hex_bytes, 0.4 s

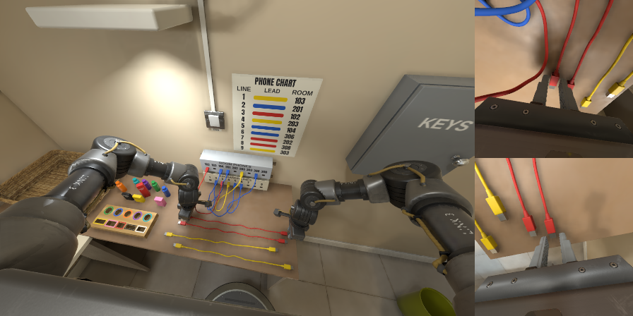R 240 745 257, 0 100 0, 17 0 99, 22. L -237 745 338, -22 97 3, -17 -1 -99, 21. Base. Camera 1571, 0 72 70, 100 0 0

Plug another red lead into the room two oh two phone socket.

7FE801879800800800CBC81E801871800800800CF8800800800
